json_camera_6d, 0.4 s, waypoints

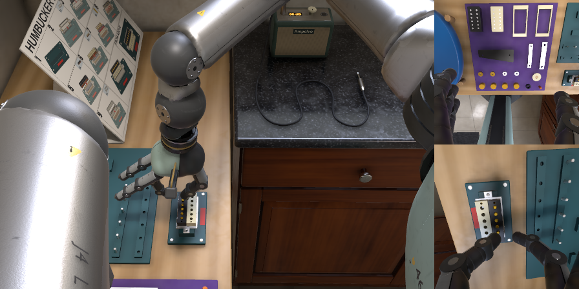R -77 91 864, -9 66 75, -100 -7 -7, 14, tips 0 -17 145, 23 102 130, 0 15 147, -23 102 130. L -152 194 513, 1 66 75, 10 -75 66, 126, tips 0 76 145, 23 -74 147, 0 -74 147, -23 -74 147. Base. Camera 769, 0 -66 -75
{"right": {"position": [-0.077, 0.091, 0.864], "rotation": [-0.004, 0.751, -0.660, -0.996, -0.065, -0.068], "gripper": 0.014, "thumb": [0.000, -0.017, 0.145], "index": [0.023, 0.102, 0.130], "middle": [0.000, 0.015, 0.147], "ring": [-0.023, 0.102, 0.130]}, "left": {"position": [-0.152, 0.194, 0.513], "rotation": [-0.995, -0.068, 0.068, 0.096, -0.745, 0.660], "gripper": 0.126, "thumb": [0.000, 0.076, 0.145], "index": [0.023, -0.074, 0.147], "middle": [0.000, -0.074, 0.147], "ring": [-0.023, -0.074, 0.147]}, "base": [0.000, 0.000, 0.000]}

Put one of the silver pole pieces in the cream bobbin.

{"right": {"position": [-0.171, 0.155, 0.817], "rotation": [-0.015, 0.750, -0.661, -0.999, -0.042, -0.025], "gripper": 0.015, "thumb": [0.000, -0.016, 0.145], "index": [0.023, 0.102, 0.129], "middle": [0.000, 0.016, 0.146], "ring": [-0.023, 0.102, 0.130]}, "left": {"position": [-0.153, 0.195, 0.513], "rotation": [-0.995, -0.068, 0.068, 0.096, -0.746, 0.659], "gripper": 0.126, "thumb": [0.000, 0.076, 0.145], "index": [0.023, -0.074, 0.147], "middle": [0.000, -0.074, 0.147], "ring": [-0.023, -0.074, 0.147]}, "base": [0.000, 0.000, 0.000]}
